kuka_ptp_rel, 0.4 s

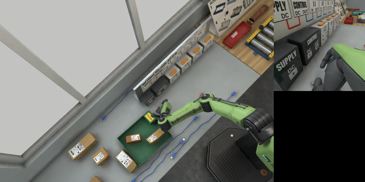R joints 4 45 80 -110 159, 330 -613 46, 16 -54 -83, -95 -31 2, 16, tips 17 25 106, 17 68 108, 7 43 74, -10 40 66. Torso joints 725. Base. Camera 519 -198 1621, -7 -36 -93, -81 56 -15

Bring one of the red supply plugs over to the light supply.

PTP_REL {A1 -0.96, A2 0.54, A3 0.86, A4 1.34, A5 -2.52}
GRIP(12.0)
SET_thumb({thumb_x -0.1, thumb_y 1.8, thumb_z 0.0})
SET_index({index_x -0.1, index_y -3.9, index_z 0.1})
